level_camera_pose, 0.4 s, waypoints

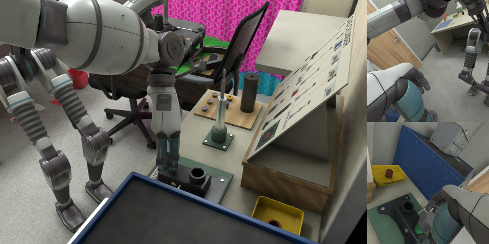R -37 523 538, 0 100 1, -3 1 -100, 63, tips 21 17 153, 30 100 154, 5 100 154. L -140 359 791, 0 100 0, 88 0 48, 57, tips 21 -19 153, 30 -97 155, 6 -97 154. Base. Camera 637, -1 62 78, 100 1 0
R491631385500600501497501400063t500500500i500500500m500500500 L465590448500600500588500548057t500500500i500500500m500500500 B500500500

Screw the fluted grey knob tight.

R491631385501600501578500437054t501508500i499495500m500498500 Li500499500
